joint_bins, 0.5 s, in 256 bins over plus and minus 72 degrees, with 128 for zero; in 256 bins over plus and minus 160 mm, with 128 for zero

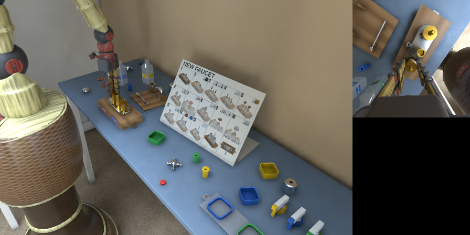R joints -7 2 42 113 0 23 69, 421 50 105, -1 0 -100, -88 -47 0, 33. Torso joints 280. Base. Camera -104 -1052 809, 52 62 -59, 77 -64 0

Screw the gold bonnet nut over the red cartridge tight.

128 129 128 128 127 129 154 1 128 128 128 128
